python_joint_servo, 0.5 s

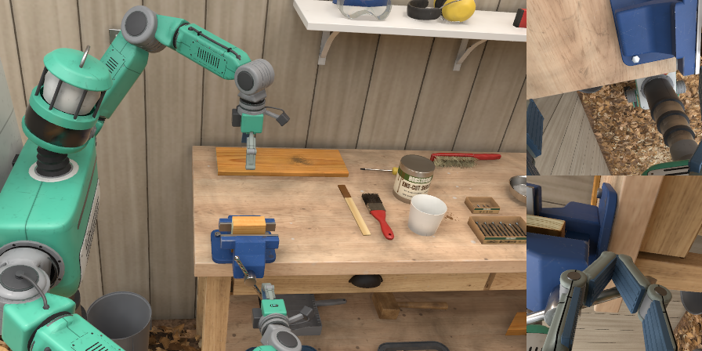R joints 79 44 80 92 1 -40 -19, 527 -79 11, 0 99 -12, 0 -12 -99, 0. L joints 150 16 44 88 -32 -80 41, 485 157 252, 0 0 -100, 0 -100 0, 116. Torso joints 232. Base. Camera 314 -1050 964, 15 83 -53, 99 -12 9
right.servo_j([1.380, 0.768, 1.393, 1.613, 0.018, -0.696, -0.330])
right.gripper.move(0.000)
left.servo_j([2.619, 0.282, 0.765, 1.537, -0.560, -1.401, 0.724])
left.gripper.move(0.116)
torso.move(0.232)
base.move(0.000, 0.000, 0.000)

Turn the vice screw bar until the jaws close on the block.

right.servo_j([1.398, 0.937, 1.361, 2.000, 0.014, -0.475, -0.358])
left.servo_j([2.622, 0.285, 0.765, 1.542, -0.560, -1.400, 0.725])
